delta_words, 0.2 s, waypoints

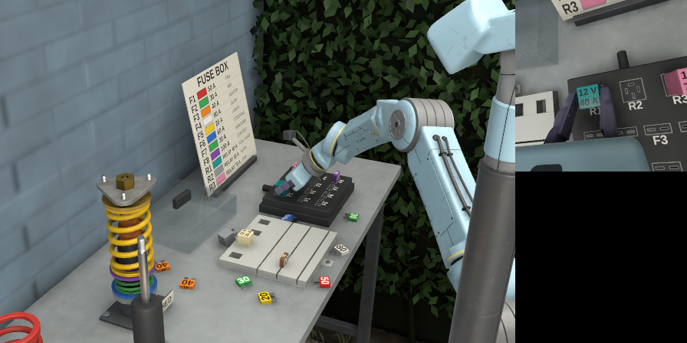R 77 758 1467, -65 70 29, 41 0 91, 34. Base. Camera 819, 0 44 90, 100 -1 0

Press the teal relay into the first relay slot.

R right 1 away 1 B500500500
